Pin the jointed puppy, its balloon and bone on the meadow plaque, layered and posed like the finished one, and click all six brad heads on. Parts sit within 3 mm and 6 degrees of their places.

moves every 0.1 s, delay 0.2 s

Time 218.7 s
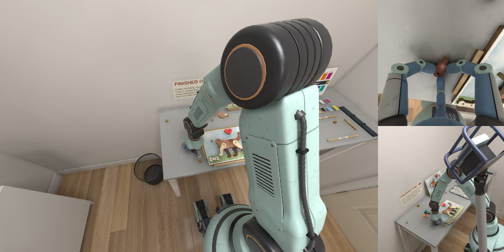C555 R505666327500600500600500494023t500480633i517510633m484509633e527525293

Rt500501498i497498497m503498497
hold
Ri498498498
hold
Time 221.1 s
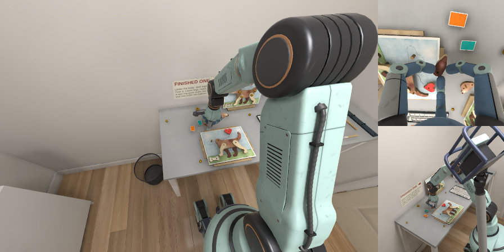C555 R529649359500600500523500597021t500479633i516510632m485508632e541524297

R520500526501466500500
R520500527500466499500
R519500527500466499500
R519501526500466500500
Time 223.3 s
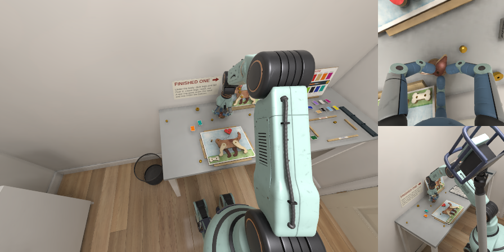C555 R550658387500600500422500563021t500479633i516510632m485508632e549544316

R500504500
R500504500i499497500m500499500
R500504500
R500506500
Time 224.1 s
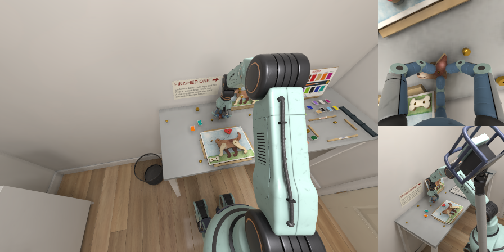C555 R550662387500600500422500563022t500480632i517510633m485508632e549546318

Ri497497498
hold
hold
R500500500500504500500
R500500501500507500500
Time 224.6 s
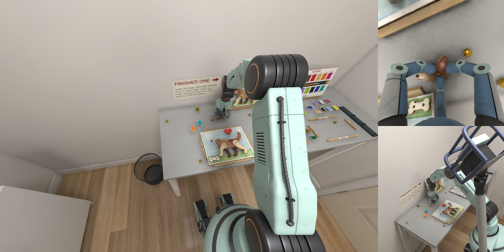C555 R550664387500600500422500563022t500480632i517510633m485508632e549547318

R500500501500505500500
R500500500
hold
hold
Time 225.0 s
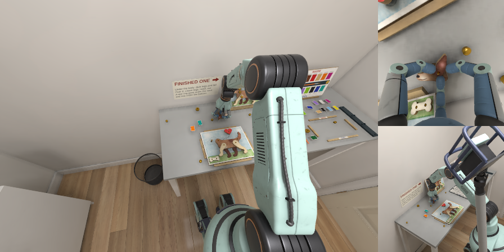C555 R550664387500600500426500568022t500480632i517510633m485508632e549547318

Rt500501500i498498498
Ri499499499
Rt500499500i501501500m499501500
Rt500497499i503502500m497502500
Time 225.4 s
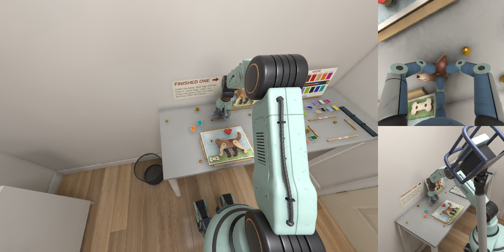C555 R550664387500600500426500568022t500480632i517510633m485508632e549547318

Rt500494500i505503500m495503500
Rt500496500m494504500
Rm496503500
hold
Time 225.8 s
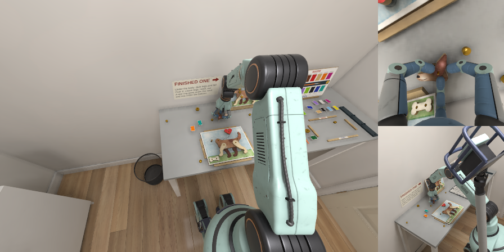C555 R550664387500600500426500568025t500478632i518510633m483509632e549547318

hold
hold
R500498500
R500493500
R499489499
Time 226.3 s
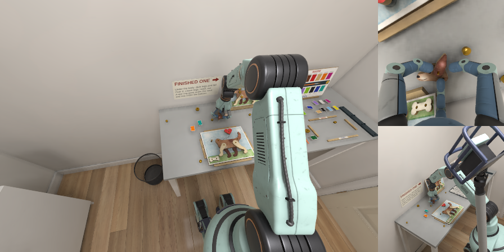C555 R550664387500600500426500568034t500475632i522512633m479512632e549547318

R497487498
R494488497
R490490495
R487492493500498500500
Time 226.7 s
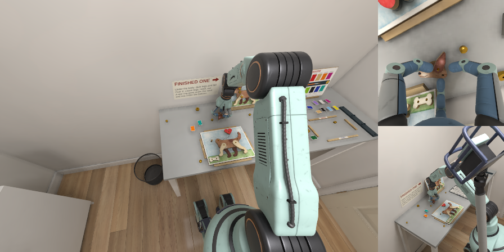C555 R549660386500600500426500568034t500475632i522512633m478512632e549544316

R483495491
R481497490500498500500
R479499489500497500500
R481499490
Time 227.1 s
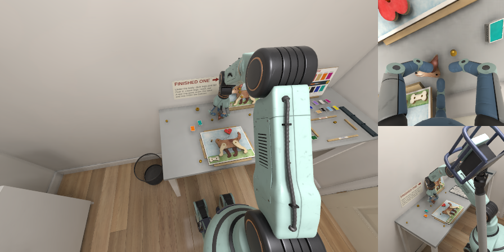C555 R545656384500600500425500567034t500475632i522512633m478512632e547540313

R488500494500499500500
R496500498
hold
hold
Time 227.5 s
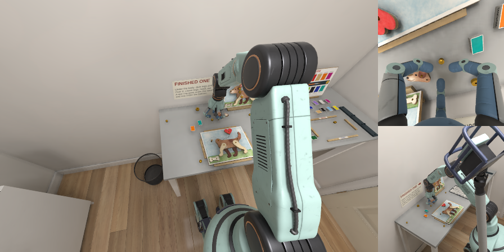C555 R536655380500600500423500564034t500475632i522512633m478512632e543538311

R500513501t500506500i495497499m504498500
R500525502
R501526502m504498500
R501517501t500499500m502499499
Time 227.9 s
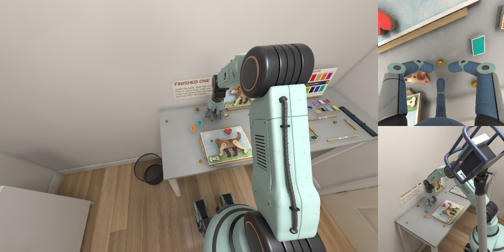C555 R536657380500600500423500564032t500476632i521512633m479512632e543539312

R500508499t500500499i498499498m503499498
Rt500499500i499500500m501500500
Rt500501499i498499499m503499499
Rt500501500
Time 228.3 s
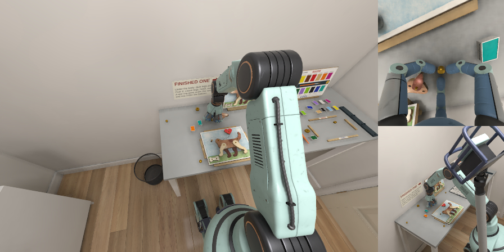C555 R536665380500600500423500564023t500480632i516509631m483510631e543544315

Ri500500501m500499500
Rt500504501i498498501m502498501
Rt500504501i497498501m503498501
Rt500504501
Rt500504500i496498500m504498500
Rt500504500i496498500m504498500
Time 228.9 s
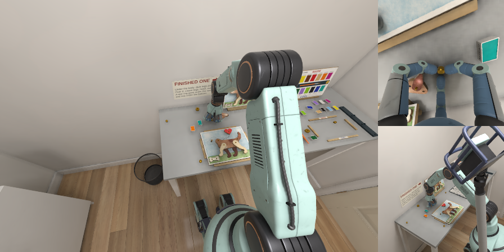C555 R536665380500600500423500564016t500484632i514508632m486508632e543544315

Rt500504500i496498500m504498500
Rt500504500i496498500m504498500
Rt500501499i498499499m502499499
Rt500502498i497498497m503498497
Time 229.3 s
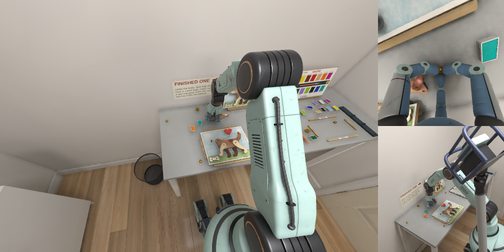C555 R536665380500600500423500564009t500487633i511506633m489506633e543543315

hold
hold
hold
R500495500
R500489500
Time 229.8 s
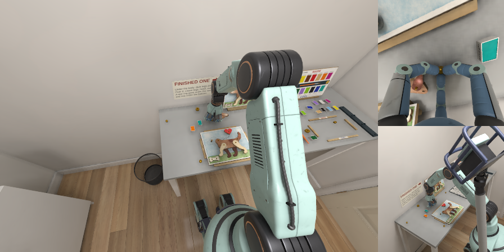C555 R536665380500600500423500564009t500487633i511506633m489506633e543543315

R500478500
R501471501500499500500
R503472501500497500500
R506478503500495500500
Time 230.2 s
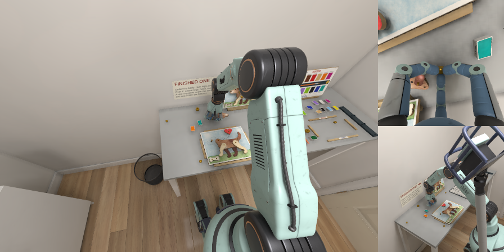C555 R536660380500600500423500564009t500487633i511506633m489506633e543541313

R511484506500493500500
R517490508499492500500
R522495511499490500500
R524500512500490500500
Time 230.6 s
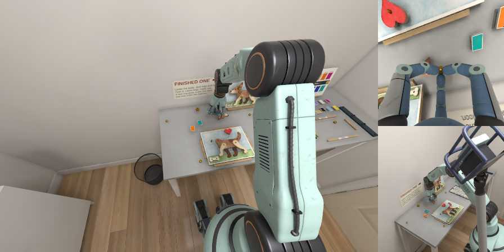C555 R539650381500600500419500559009t500487633i511506633m489506633e545537310

R521506510500492500500
R516511508500495499500
R510515505501497499500
R504515502
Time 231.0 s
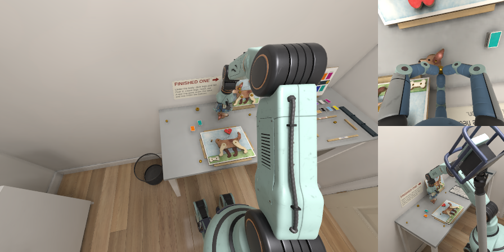C555 R549650386499600499412500547009t500487633i511506633m489506633e549539313

R501510500500500500500
hold
hold
hold
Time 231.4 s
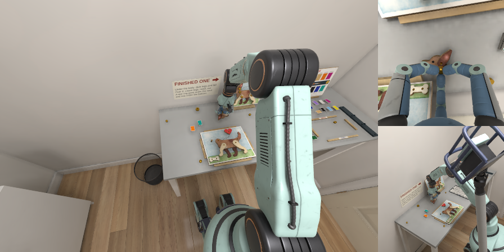C555 R551656387500600500411500545009t500487633i511506633m489506633e550543315

R500506499
R499511499
R499510500
R500506500
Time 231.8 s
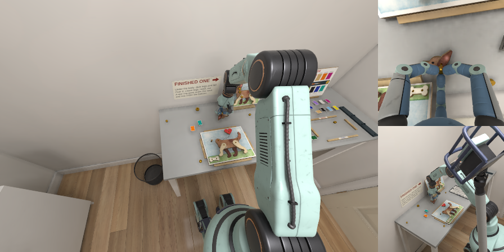C555 R551657387500600500411500545009t500487633i511506633m489506633e550543316

R500504500
R500505500
R500506501
R500507500
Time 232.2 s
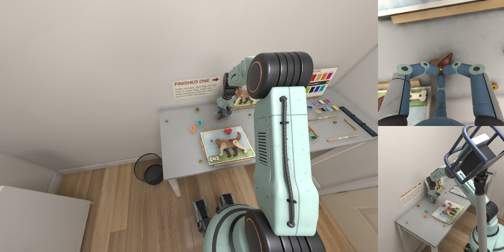C555 R551660387500600500411500545009t500487633i511506633m489506633e550545317

R500507500
R500510499
R500512499
R500513499
